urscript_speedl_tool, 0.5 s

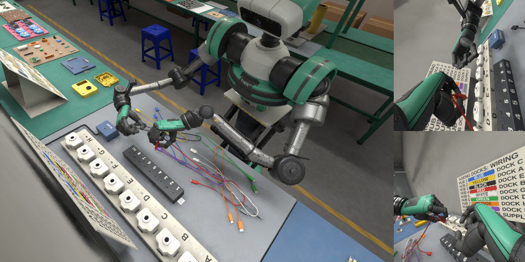R -175 616 536, 75 44 -50, -32 -41 -85, 8, tips 17 30 105, 18 64 107, 6 43 73, -10 40 65, -21 39 59. L -113 610 466, -41 76 -51, 91 35 -21, 0, tips 17 -35 107, 19 -54 109, 6 -45 63, -10 -43 56, -22 -42 51. Base. Camera 796, 4 74 67, 100 -6 0

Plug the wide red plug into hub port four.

speedl(in_tool([-0.044, -0.085, -0.051, 0.33, -0.87, 0.21]), a=5) # right
rq_move(226) # right
set_thumb([0.000, -0.007, 0.003]) # right
set_index([0.000, 0.008, 0.003]) # right
set_middle([0.000, -0.001, 0.003]) # right
set_ring([0.000, 0.000, 0.003]) # right
set_little([-0.002, 0.000, 0.004]) # right
speedl(in_tool([0.000, 0.028, 0.079, -0.59, 0.13, -0.85]), a=5) # left
rq_move(255) # left
set_thumb([0.000, 0.000, 0.000]) # left
set_index([0.000, 0.000, 0.000]) # left
set_middle([0.000, 0.000, 0.000]) # left
set_ring([0.000, 0.000, 0.000]) # left
set_little([0.000, 0.000, 0.000]) # left
set_base([0.000, 0.000, 0.000])
